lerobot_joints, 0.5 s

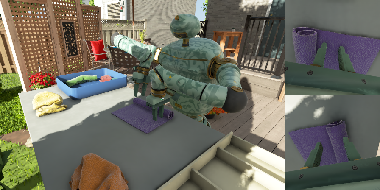R joints 133 24 -104 125 -112 91 157, 449 -62 872, 21 0 -98, -97 -9 -20, 49. L joints 100 37 -78 113 132 -121 29, 486 132 828, -6 -3 -100, 100 2 -7, 28. Torso joints 151. Base. Camera 975 620 1232, -58 -72 -39, -78 62 1
{"right_j1.pos": 133.4, "right_j2.pos": 24.0, "right_j3.pos": -104.2, "right_j4.pos": 124.8, "right_j5.pos": -112.1, "right_j6.pos": 90.8, "right_j7.pos": 156.7, "right_grip.pos": 45, "left_j1.pos": 99.9, "left_j2.pos": 37.1, "left_j3.pos": -77.9, "left_j4.pos": 113.3, "left_j5.pos": 132.1, "left_j6.pos": -121.4, "left_j7.pos": 28.9, "left_grip.pos": 25, "t1.pos": 150.9, "forward.pos": 0.0, "left.pos": 0.0, "turn_left.pos": 0.0}

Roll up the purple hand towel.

{"right_j1.pos": 133.4, "right_j2.pos": 24.0, "right_j3.pos": -104.2, "right_j4.pos": 124.9, "right_j5.pos": -112.1, "right_j6.pos": 90.8, "right_j7.pos": 156.7, "right_grip.pos": 45, "left_j1.pos": 105.5, "left_j2.pos": 39.3, "left_j3.pos": -77.8, "left_j4.pos": 122.3, "left_j5.pos": 131.4, "left_j6.pos": -120.9, "left_j7.pos": 35.5, "left_grip.pos": 40, "t1.pos": 151.0, "forward.pos": 0.0, "left.pos": -0.1, "turn_left.pos": 0.0}
